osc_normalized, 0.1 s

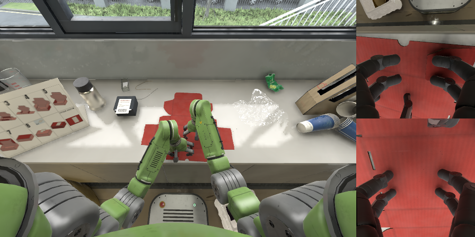R 469 -87 17, 1 1 -100, 4 100 1, 73, tips 18 -44 146, 18 45 147, -18 43 147, -18 -44 146. L 366 -18 15, 0 -25 -97, 4 97 -25, 46, tips 18 31 130, 18 -31 131, -18 -31 131, -18 32 130. Base. Head 1 56. Camera 99 1 739, 56 1 -83, 2 -100 0

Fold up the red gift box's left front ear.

[0.000, 0.000, 0.000, 0.000, 0.000, 0.000, -0.22, 0.000, 0.000, 0.000, 0.000, 0.000, 0.000, 0.000, 0.000, 0.000, 0.000, 0.000, 0.000, 0.006, 0.034, 0.112, -0.022, 0.004, 0.000, 0.27, 0.000, 0.000, 0.000, 0.000, 0.000, 0.000, 0.000, 0.000, 0.000, 0.000, 0.000, 0.000, 0.000, 0.000, 0.000, 0.000, 0.000]
